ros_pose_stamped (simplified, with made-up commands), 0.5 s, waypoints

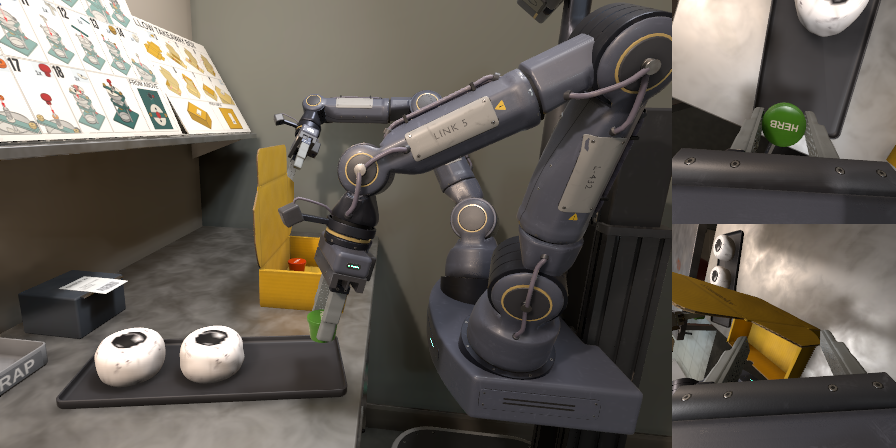R 537 -199 240, 13 66 -74, 46 -70 -55, 80. L 371 322 91, 24 9 -97, 35 -94 0, 44. Base. Camera 290 839 365, 12 -96 -24, -99 -13 3
right_pose: {position: {x: 0.5374, y: -0.1993, z: 0.2402}, orientation: {x: -0.911, y: -0.197, z: -0.146, w: 0.333}}
right_gripper: {position: 0.0803}
left_pose: {position: {x: 0.3705, y: 0.3218, z: 0.0911}, orientation: {x: -0.976, y: -0.176, z: -0.126, w: 0.022}}
left_gripper: {position: 0.0439}
base: {forward: 0.0000, left: 0.0000, turn_left: 0.000}

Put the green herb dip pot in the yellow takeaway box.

right_pose: {position: {x: 0.5374, y: -0.1993, z: 0.2402}, orientation: {x: -0.910, y: -0.197, z: -0.146, w: 0.333}}
left_pose: {position: {x: 0.4007, y: 0.1392, z: 0.1242}, orientation: {x: -0.991, y: -0.005, z: -0.132, w: 0.002}}
left_gripper: {position: 0.0426}
